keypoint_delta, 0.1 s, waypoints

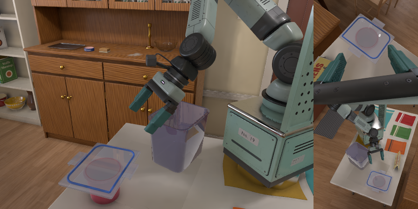R -34 302 577, -63 75 -18, -46 -17 87, 94. Camera 552, 1 42 91, 100 -1 0

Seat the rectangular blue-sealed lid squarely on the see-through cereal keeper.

R503518480478496512510501527
